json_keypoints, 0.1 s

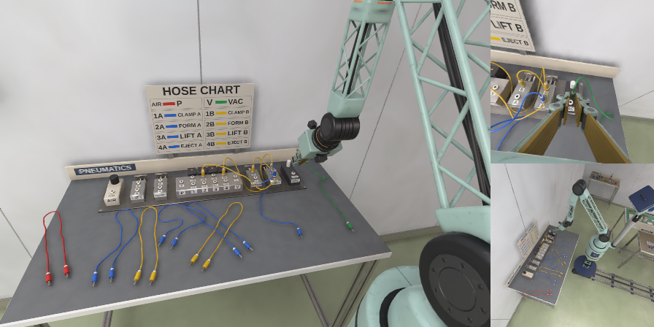R -34 -711 131, -3 -63 -78, -100 3 1, 12. Base. Camera 434 107 721, -23 -80 -56, -97 25 5
{"arm": {"points": [-30.9, -636.0, 224.7, -18.3, -711.7, 131.1, -50.5, -710.7, 131.5]}, "base": [0.0, 0.0, 0.000]}

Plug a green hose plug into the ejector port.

{"arm": {"points": [-32.4, -634.7, 201.1, -24.4, -713.4, 110.3, -44.4, -713.0, 110.4]}, "base": [0.0, 0.1, 0.000]}
